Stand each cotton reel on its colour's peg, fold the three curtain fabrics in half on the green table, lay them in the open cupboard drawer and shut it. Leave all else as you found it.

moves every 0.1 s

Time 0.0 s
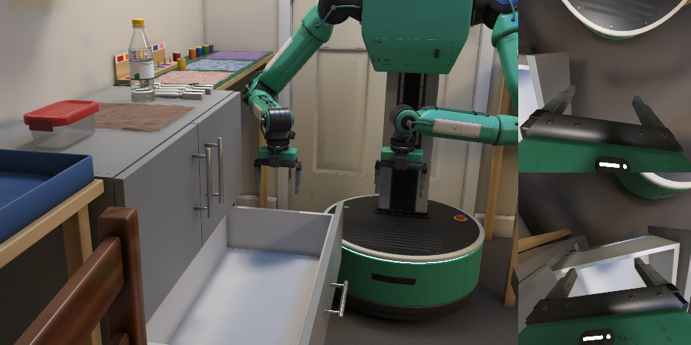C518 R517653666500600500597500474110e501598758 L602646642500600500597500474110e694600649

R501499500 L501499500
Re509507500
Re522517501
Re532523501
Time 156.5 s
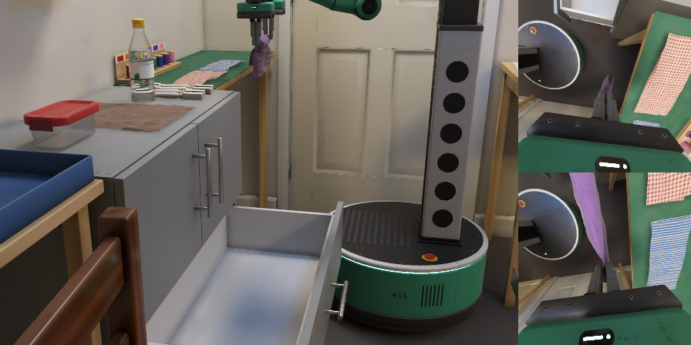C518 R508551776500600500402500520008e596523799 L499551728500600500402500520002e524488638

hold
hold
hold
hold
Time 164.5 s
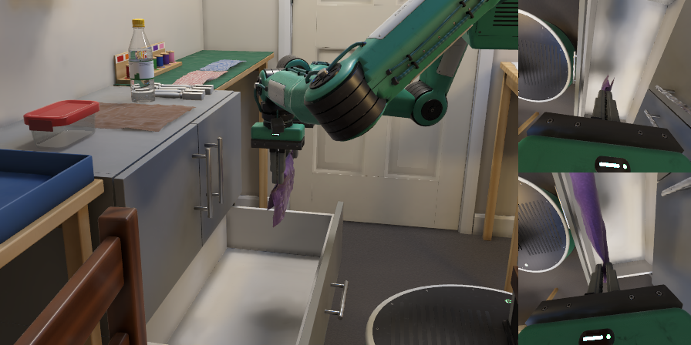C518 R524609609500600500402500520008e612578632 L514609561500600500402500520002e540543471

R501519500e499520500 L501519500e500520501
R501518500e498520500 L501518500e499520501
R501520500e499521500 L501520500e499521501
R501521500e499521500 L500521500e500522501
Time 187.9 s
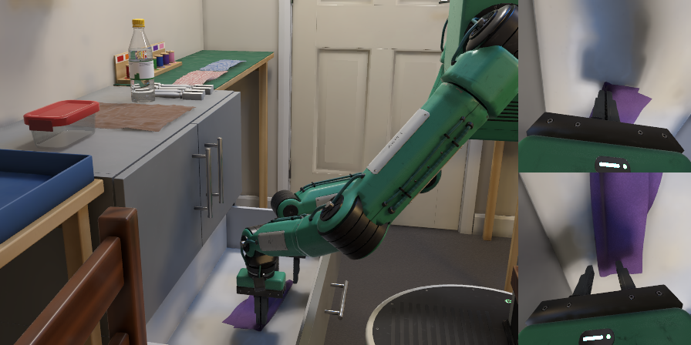C518 R521696605500600500402500520042e610623627 L505698561500600500402500520002e548602489

R501506500
R500507500
R500505500
R501504500
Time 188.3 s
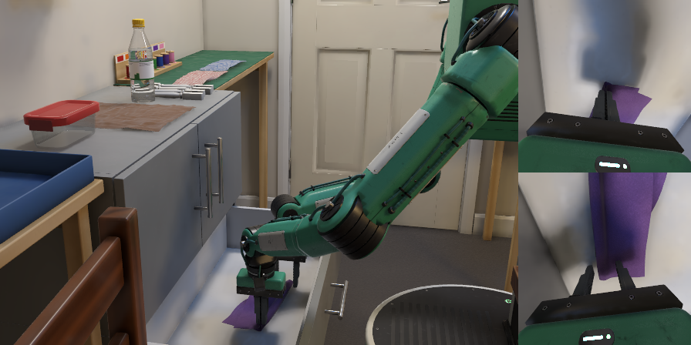C518 R521698605500600500402500520042e610623626 L505698561500600500402500520002e548602489

R501503500
R500502500
R500501500
hold
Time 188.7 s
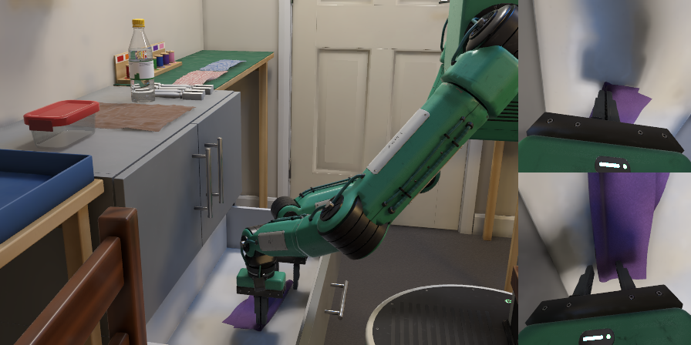C518 R521700605500600500402500520042e609623626 L505698561500600500402500520002e548602489

hold
hold
R500499500500500500495
hold
hold
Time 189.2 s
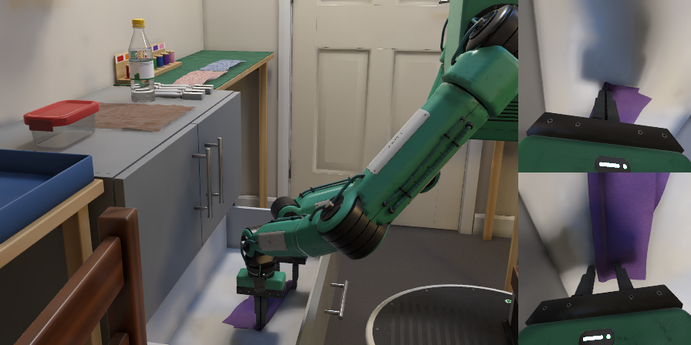C518 R521700605501600500402501520037e609623626 L505698561500600500402500520002e548602489

hold
R501499500500500500495
hold
R501499500500500500494
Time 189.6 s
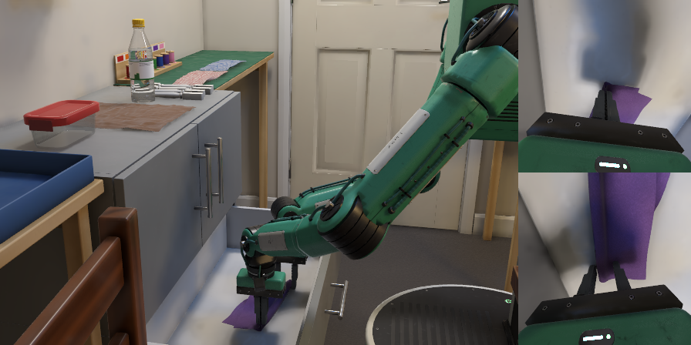C518 R521700605501600500402501520026e609623626 L505698561500600500402500520002e548602489

hold
hold
hold
R500499500500500501496
hold
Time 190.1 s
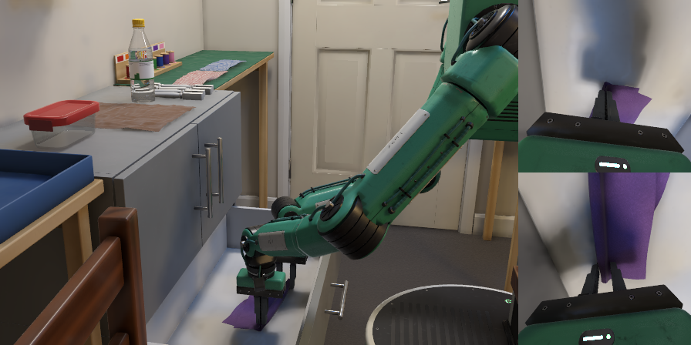C518 R521700605500600500402500520022e610623626 L505698561500600500402500520002e548602489

hold
hold
R500499501500500500494
hold
hold
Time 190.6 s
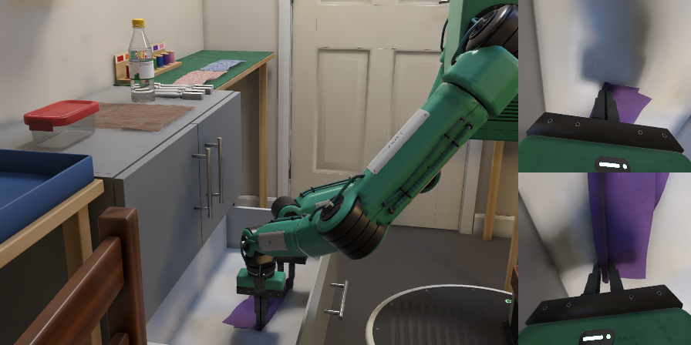C518 R521700605500600500402500520016e610623626 L505698561500600500402500520002e548602489

hold
R501500500500500500496
hold
hold
hold
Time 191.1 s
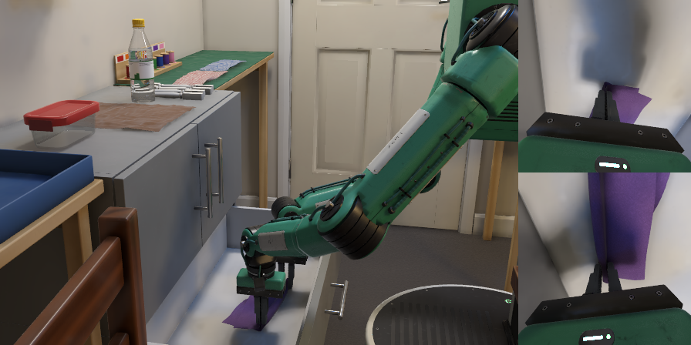C518 R521700605500600500402500520012e610623626 L505698561500600500402500520002e548602489

R500499500500500500494
R500499500500500500494
hold
R500499500500500500495
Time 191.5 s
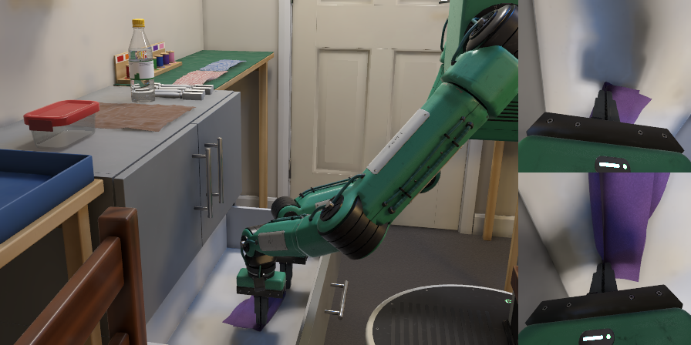C518 R521700605500600500402500520003e610623626 L505698561500600500402500520002e548602489

hold
hold
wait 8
R499497500 L499496500
R498494500 L497493500
